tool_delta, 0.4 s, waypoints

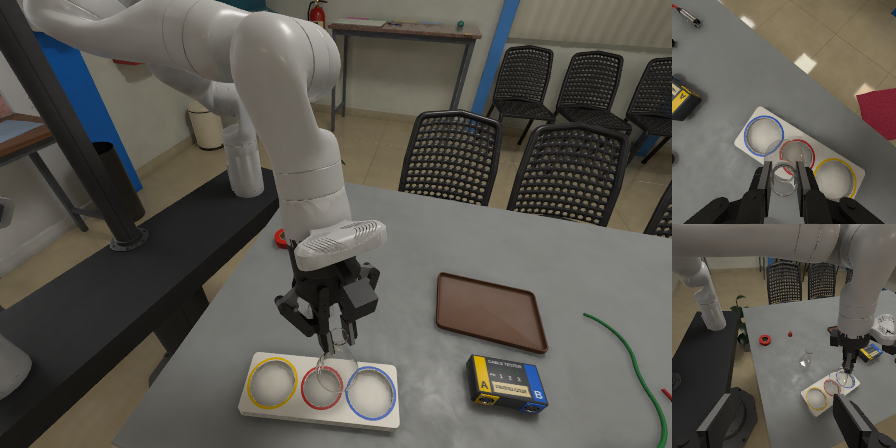R -275 138 192, 49 62 61, 81 -8 -57, 85. L 9 358 209, 16 94 -31, -89 1 -45, 22. Camera 513, 1 65 76, 100 -2 0

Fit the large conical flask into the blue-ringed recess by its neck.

R500500500500500500500 L527462528500501499478
